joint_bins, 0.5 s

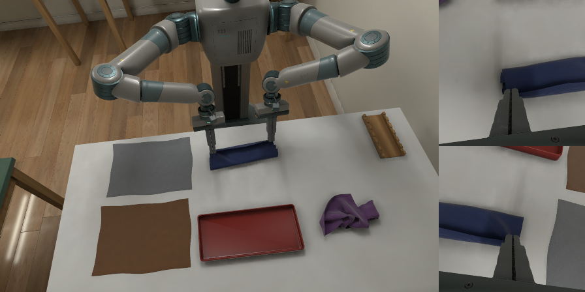R joints 105 38 -112 132 -115 75 -86, 547 -156 918, 40 1 -91, 9 -100 3, 2. L joints 108 28 -116 134 66 -73 116, 523 101 917, 40 -1 -92, 8 -100 4, 2. Torso joints 664. Base. Camera 1136 -133 1934, -51 1 -86, 11 99 -6

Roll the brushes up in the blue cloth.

121 127 124 145 106 139 148 0 122 122 124 144 107 114 155 0 127 128 128 128
